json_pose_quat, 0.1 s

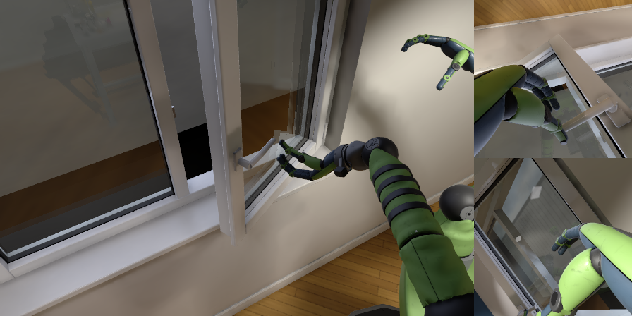R 291 -306 1582, 74 66 -14, 65 -65 38, 118, tips 15 -28 141, 23 110 144, 6 110 144. L 603 -73 1416, 95 -31 5, -6 -2 100, 38, tips 15 -17 147, 23 -68 143, 6 -70 143. Camera 496 628 2095, 23 -67 -71, -96 -29 -4
{"right": {"position": [0.291, -0.306, 1.582], "rotation": [0.108, -0.640, -0.402, -0.646], "gripper": 0.118, "thumb": [0.015, -0.028, 0.141], "index": [0.023, 0.110, 0.144], "middle": [0.006, 0.110, 0.144]}, "left": {"position": [0.603, -0.073, 1.416], "rotation": [0.578, 0.566, 0.392, 0.438], "gripper": 0.038, "thumb": [0.015, -0.017, 0.147], "index": [0.023, -0.068, 0.143], "middle": [0.006, -0.070, 0.143]}}

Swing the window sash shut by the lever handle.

{"right": {"position": [0.291, -0.307, 1.582]}, "left": {"position": [0.636, -0.084, 1.418], "rotation": [0.579, 0.566, 0.391, 0.438], "gripper": 0.032, "thumb": [0.015, -0.018, 0.146], "index": [0.023, -0.063, 0.144], "middle": [0.006, -0.064, 0.143]}}
